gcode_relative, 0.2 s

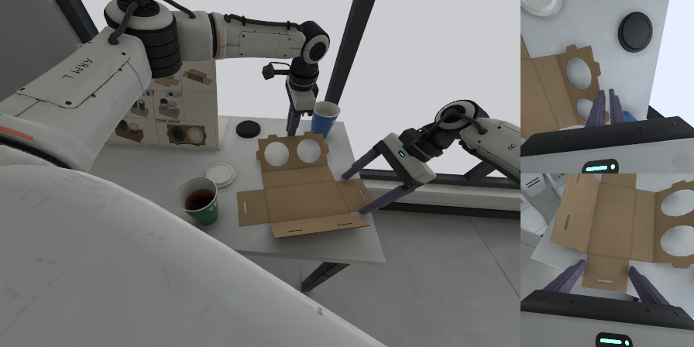R 522 -49 16, -29 37 -89, 79 61 0, 105. L 610 198 72, 11 8 -99, 79 59 14, 11. Base. Head 30 52. Camera 135 38 471, 54 31 -79, 50 -87 0

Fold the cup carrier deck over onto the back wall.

T1 G91 G1 X0.0 Y0.0 Z0.0 A0.0 B0.0 C0.0 S99.0
T2 G91 G1 X-17.0 Y-12.9 Z20.1 A-0.7 B0.9 C0.1 S12.0
